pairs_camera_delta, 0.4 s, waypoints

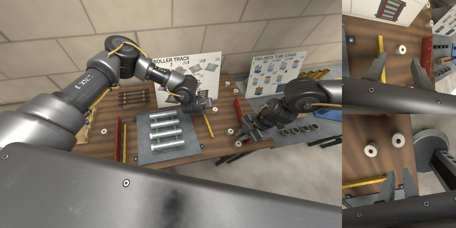R 329 107 577, -17 56 81, 19 83 -53, 16. L 190 -47 664, 51 -5 86, 84 -17 -51, 48. Base. Head 10 57. Camera 665, 0 -54 -84

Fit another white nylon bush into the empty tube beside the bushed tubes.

R: position x=+0 y=+0 z=+0 | L: position x=+73 y=-23 z=+28 rotation rx=+16.2 ry=-5.1 rz=+19.2 | base forward=+0 left=+0 turn_left=+0.0
